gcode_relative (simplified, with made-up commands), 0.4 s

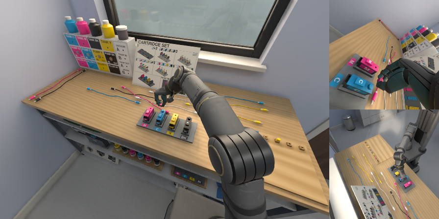R 446 372 108, 0 -1 -100, 28 96 -1, 6, tips 13 29 104, 20 47 106, 5 48 105. Base. Camera 15 188 553, 65 25 -72, 36 -93 0

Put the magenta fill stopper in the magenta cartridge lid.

G91 G1 X-2.4 Y32.3 Z-16.6 A0.1 B-0.2 C0.9 S0.0
